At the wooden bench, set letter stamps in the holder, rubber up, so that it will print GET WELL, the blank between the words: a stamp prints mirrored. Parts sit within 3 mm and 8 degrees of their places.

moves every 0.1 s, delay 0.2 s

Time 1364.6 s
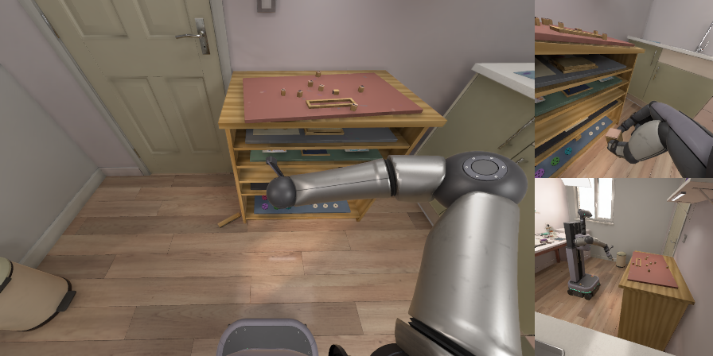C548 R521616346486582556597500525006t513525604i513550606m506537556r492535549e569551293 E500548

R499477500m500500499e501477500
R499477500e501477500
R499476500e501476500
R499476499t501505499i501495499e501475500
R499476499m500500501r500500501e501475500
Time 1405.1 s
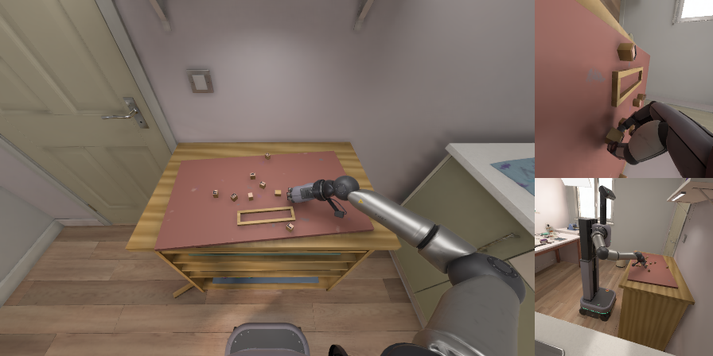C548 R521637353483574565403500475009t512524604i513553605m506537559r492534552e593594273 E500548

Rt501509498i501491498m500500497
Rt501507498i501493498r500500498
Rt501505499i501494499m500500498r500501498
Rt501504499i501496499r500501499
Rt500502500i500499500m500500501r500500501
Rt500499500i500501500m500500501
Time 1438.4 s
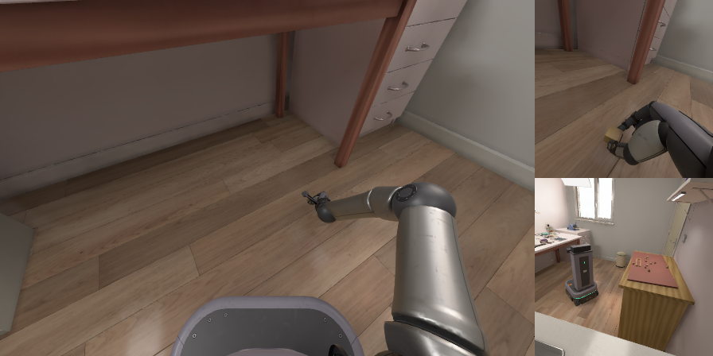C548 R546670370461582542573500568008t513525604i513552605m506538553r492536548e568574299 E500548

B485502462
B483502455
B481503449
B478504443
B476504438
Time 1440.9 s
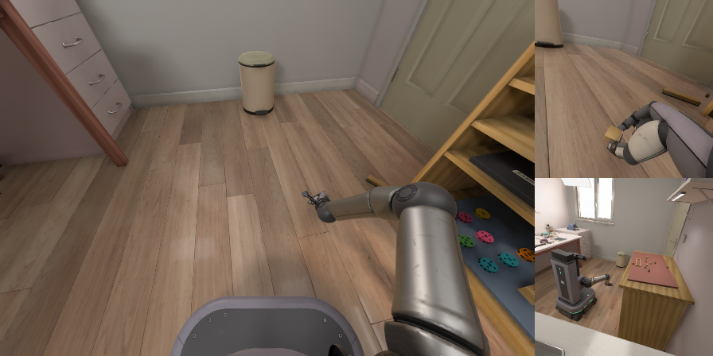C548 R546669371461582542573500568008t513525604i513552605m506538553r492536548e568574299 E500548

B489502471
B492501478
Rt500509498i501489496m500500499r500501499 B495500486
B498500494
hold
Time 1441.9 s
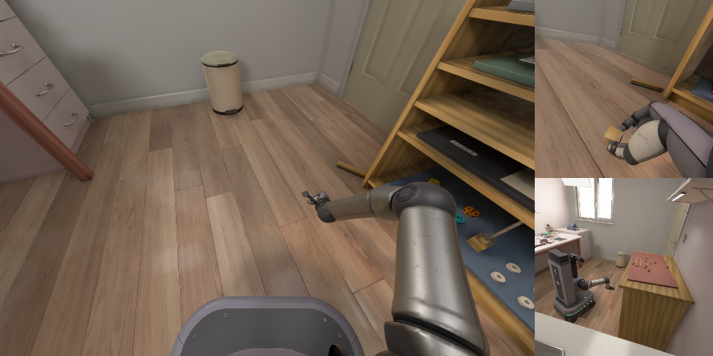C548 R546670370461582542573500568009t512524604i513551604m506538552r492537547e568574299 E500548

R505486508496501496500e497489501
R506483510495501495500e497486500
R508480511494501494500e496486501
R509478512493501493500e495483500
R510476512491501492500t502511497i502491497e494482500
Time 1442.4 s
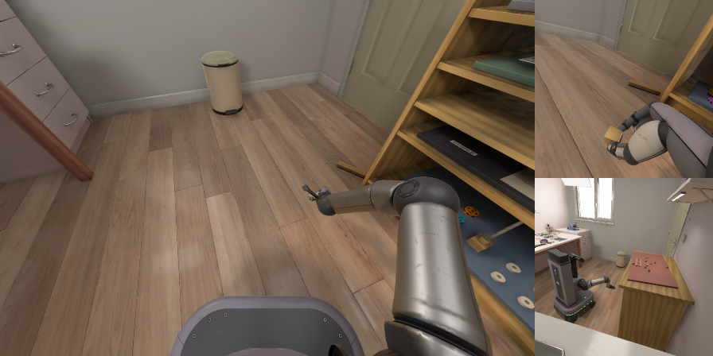C548 R548665373465586538574500567009t512524604i513551604m506538552r492537547e567571299 E500548

R511474511490501491500e495482499
R512472510489501490500e496484499
R512471508488500489500e499487498
R513469505486500487500e502490497
R514466502484499485500e504492496
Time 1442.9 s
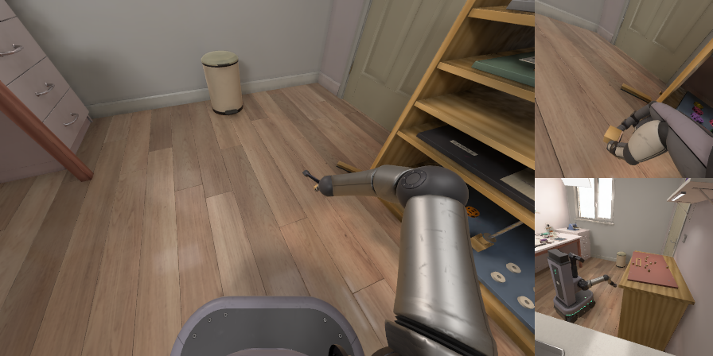C548 R553655378477594527575500566008t513524604i514552604m506538552r492537547e565564299 E500548

R516462498480498482500e503494497
R516458491476496479500e500492498
R514454483473495476500e496489499
R509453474472493474500e493484499
R504453468473493474500e491479497
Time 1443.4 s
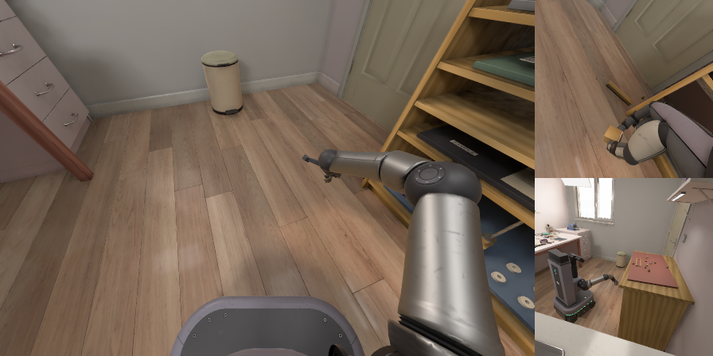C548 R560640376501600500574499568008t513524604i514552604m506538552r492537547e566560298 E500548

R498455463476493476500e490475496
R494459462480494478500e491474494
R492466466485495482500
R492475474489497487500
R494484483
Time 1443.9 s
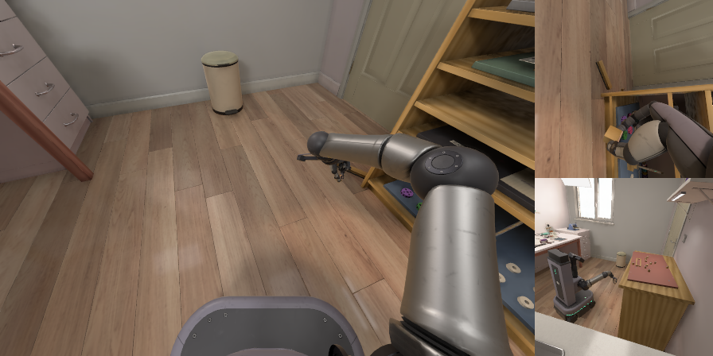C548 R562622362535588468567500574008t513524604i514552604m506538552r492537547e563551297 E500548

R497492491497499496500
hold
hold
hold
hold
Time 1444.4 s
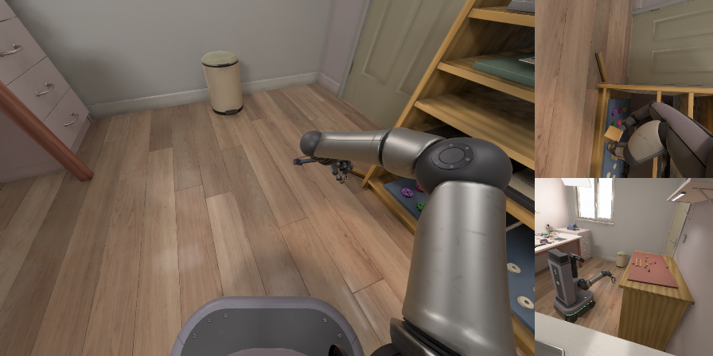C548 R560617356544582463565500576008t513524604i514552604m506538552r492537547e561547295 E500548

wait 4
R500497499
R500494499e500494499
R500489499e500489500
R499484500e500484500
R499479500e500480500
R500475500e500476500
R500471500e500472499
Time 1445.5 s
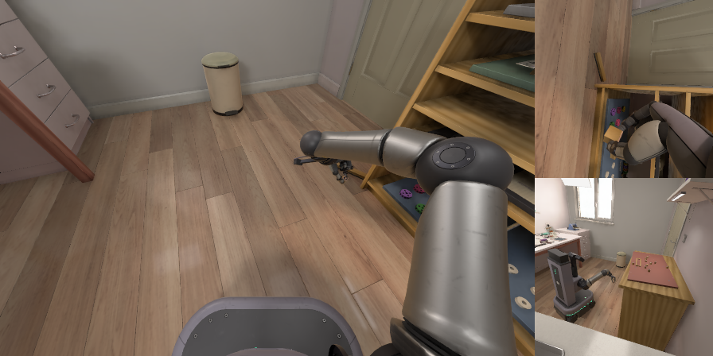C548 R560617356544582463565500576008t513524604i514552604m506538552r492537547e561546295 E500548

R500467500e500470499
R499466500e500470498
R499470500e500472499
R500471499e500473499
R500474499e501475500
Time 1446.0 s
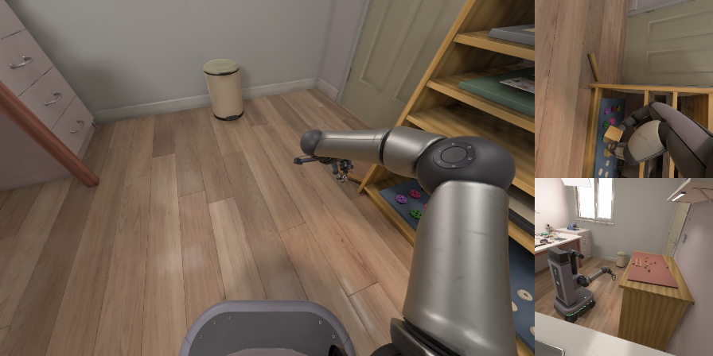C548 R560615356544582463565500576008t513524604i514552604m506538552r492537547e561546295 E500548

R500473500e501474500
R499473500e500473500
R499471500e500472500
R499471499t503511497e500472500
R500472500e500472500
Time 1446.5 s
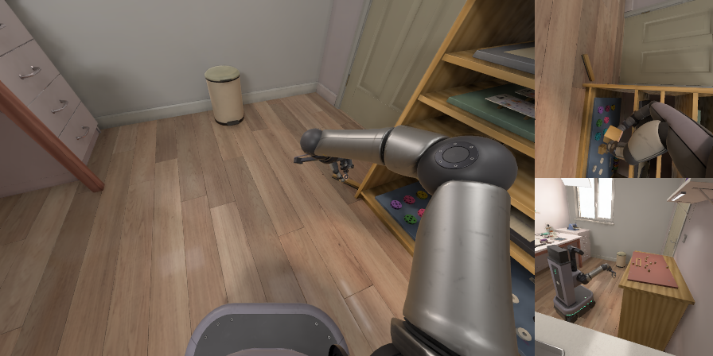C548 R561615356544582463565500576008t513524604i514552604m506538552r492537547e561546295 E500548

R500471500e500472500
R500470500e500472500
R499471499t500511497e500472500
R499471499e500472499
R499474499e500474500
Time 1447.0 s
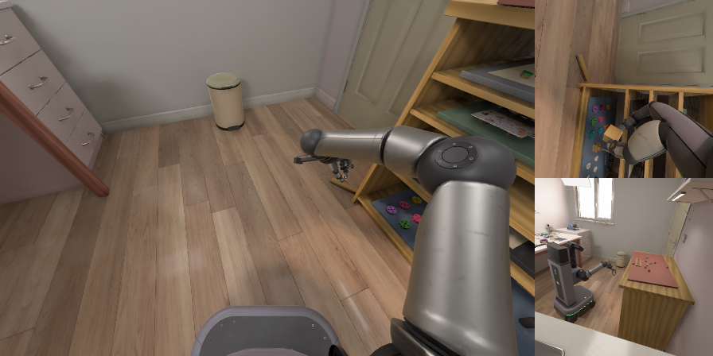C548 R560615356544582463565500576008t515524604i514552604m506538552r492537547e561546295 E500548

R500473500e500474500
R500473500e500474500
R500473500e500474500
R500473500e500474500
R499474500e500474500
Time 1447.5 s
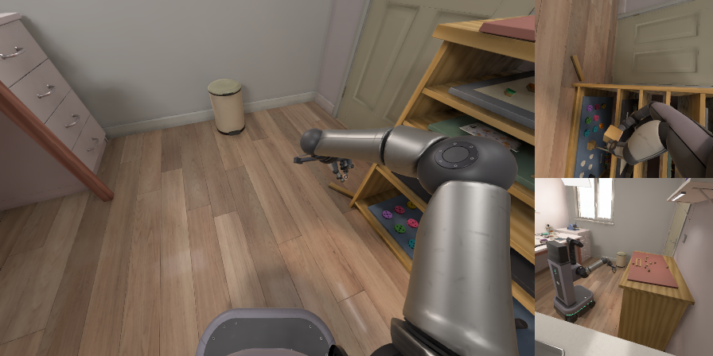C548 R560615356544582463565500576008t514524604i514552604m506538552r492537547e561546295 E500548

R499473499e500473500
R499473499e500473500
R500471499e500472499
R500473500e500474500
R499473500e500474500
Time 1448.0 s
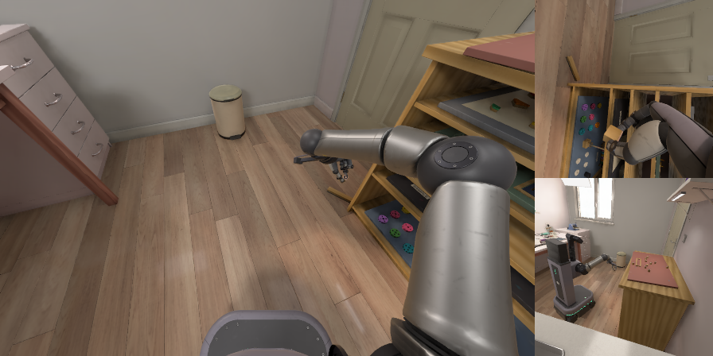C548 R560615356544582463565500576008t514524604i514552604m506538552r492537547e561546295 E500548

R499472500e500473500
R499471499e500472500
R500471499e501472500
R500471499e501472500
R499473500e500473500
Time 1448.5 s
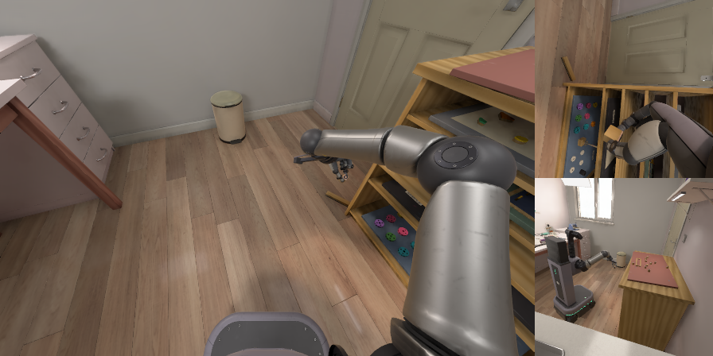C548 R560615356544582463565500576008t514524604i514552604m506538552r492537547e561546295 E500548

R499477500e499475501
R499481500e499479501
R500486499t500510497e500484501
R500490499
hold
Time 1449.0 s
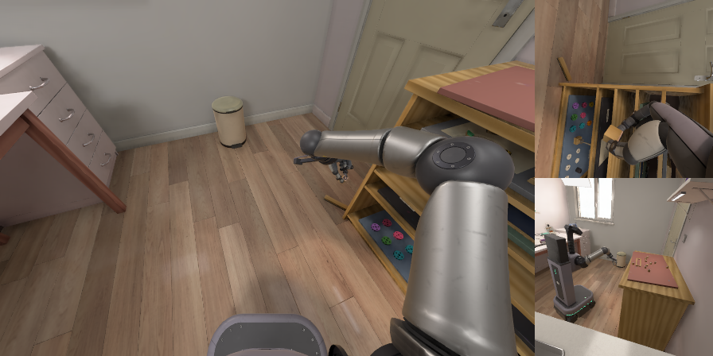C548 R560616356544582463565500576008t514524604i514552604m506538552r492537547e561546295 E500548

hold
hold
hold
hold
R499496500e500497500
R499492500e500493500
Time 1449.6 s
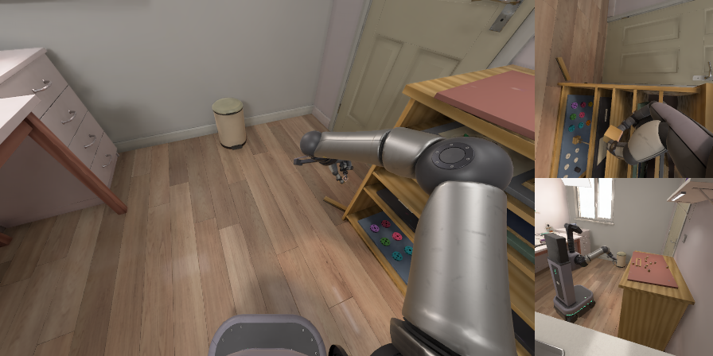C548 R561617356544582463565500576008t514524604i514552604m506538552r492537547e561546295 E500548

R499487499e500488500
R499482499e500483500
R499477499e500478500
R499473499e500474500
R499469500e500471499
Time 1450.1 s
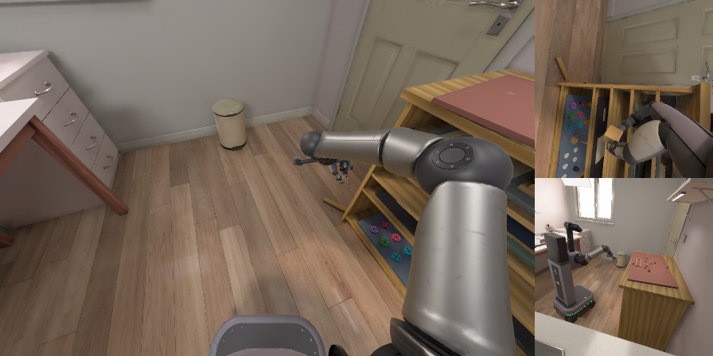C548 R560617356544582463565500576008t514524604i514552604m506538552r492537547e561547295 E500548

R499466500e501470498
R500466500e501470498
R500469499e501471499
R499470499e500471499
R499471499e500472500
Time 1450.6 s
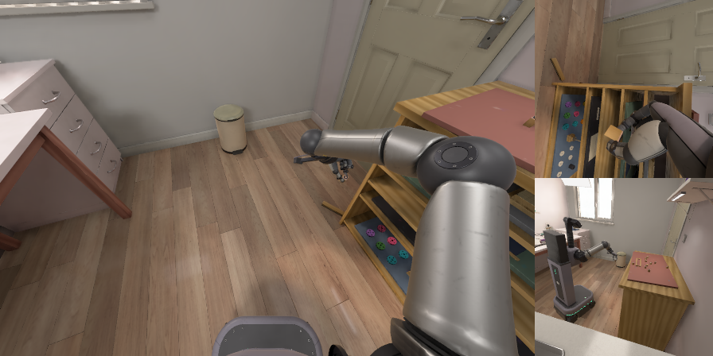C548 R560615356544582463565500576008t514524604i514552604m506538552r492537547e561547295 E500548

R499471500e500472500
R499471500e500472500
R499471499e500472500
R499472499e500472500
R499471499t499510497e500472500
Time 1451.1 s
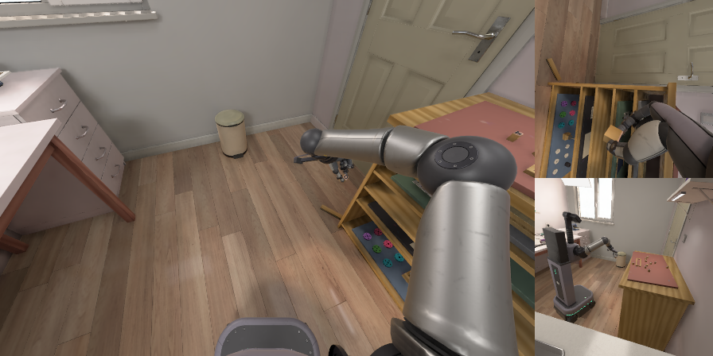C548 R560615356544582463565500576008t514524604i514552604m506538552r492537547e561547295 E500548

R499470499e500472500
R499471499e500472500
R499471499e500472500
R500472500e500472500
R500471500e500472500
